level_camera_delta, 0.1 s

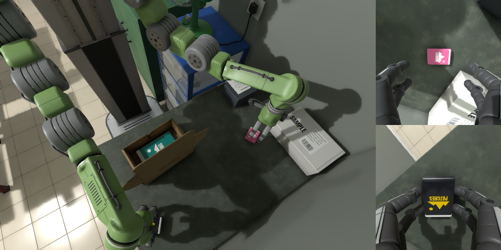R -122 766 -49, 8 100 -1, 8 0 100, 51, tips 19 -33 147, 18 33 146, -18 33 147, -18 -34 147. L 317 691 312, 4 100 -3, 55 0 84, 99, tips 18 57 146, 18 -58 147, -18 -58 147, -18 58 147. Base. Camera 799, 2 91 42, 100 -2 0

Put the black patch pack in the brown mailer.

R499459500500500500485t500507499i500490498m500489498r500511498 L500499500500500500501t500500500i500499500m500500500r500500500 B500500500
